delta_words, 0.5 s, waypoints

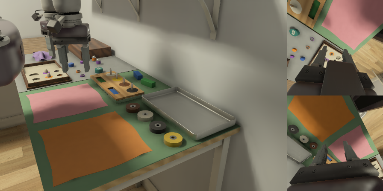R -201 219 663, 0 100 0, -100 0 -4, 53. L -344 242 933, 0 100 0, -56 0 -83, 53. Base. Camera 398, 0 43 90, 100 1 0

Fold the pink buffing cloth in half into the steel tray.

R left 48 down 5 away 50 ccw 26 L up 15 near 45 cw 28
